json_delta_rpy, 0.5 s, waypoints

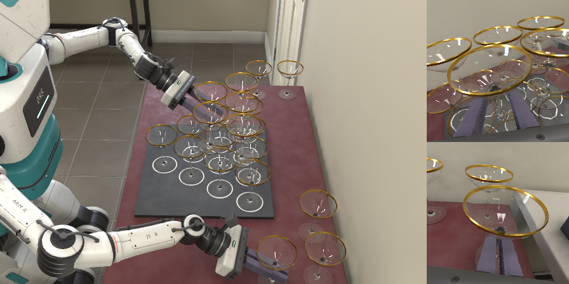R 776 -328 36, 87 -16 -47, -18 -98 0, 7. L 610 132 175, 83 -31 -47, -35 -94 0, 40. Base. Camera 619 -995 1041, -1 76 -65, 100 2 0

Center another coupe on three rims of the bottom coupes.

{"right": {"position": {"x": -43.1, "y": 38.2, "z": 56.4}, "rotation": {"roll": 0.0, "pitch": 0.0, "yaw": 2.6}, "grip": 0.00}, "left": {"position": {"x": -49.7, "y": 33.5, "z": 25.4}, "rotation": {"roll": 0.0, "pitch": 0.4, "yaw": 1.7}, "grip": 0.31}, "base": {"forward": -0.2, "left": 0.0, "turn_left": 0.0}}
